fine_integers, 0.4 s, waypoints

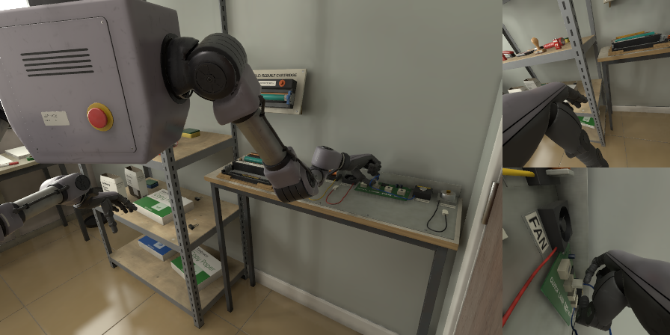R 490 -643 44, -32 -75 -58, 83 -52 21, 12, tips 16 27 109, 22 65 110, 5 43 74, -11 40 66, -27 38 59. L 223 217 12, 9 -37 -92, -100 -7 -7, 96, tips 15 12 123, 26 -105 124, 5 -106 125, -16 -106 122, -40 -102 103. Base. Camera -498 -388 503, 91 19 -38, 18 -98 -7
49001,-64252,4413,21156,10354,-9269,1182,1558,2725,10869,2248,6475,11031,500,4339,7386,-1128,3977,6590,-2703,3753,5948,22267,21664,1239,21027,-19825,4814,9600,1502,1198,12309,2592,-10543,12444,500,-10620,12530,-1612,-10636,12167,-3973,-10203,10318,0,0,0

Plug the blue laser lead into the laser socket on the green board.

49497,-63356,5769,21571,9930,-9052,1000,1560,2857,10867,2244,6356,10995,500,4340,7397,-1130,3977,6601,-2706,3752,5957,22246,21642,1226,21025,-19826,4810,9600,1500,1196,12309,2592,-10541,12444,500,-10617,12530,-1612,-10636,12167,-3972,-10202,10318,9,-6,2
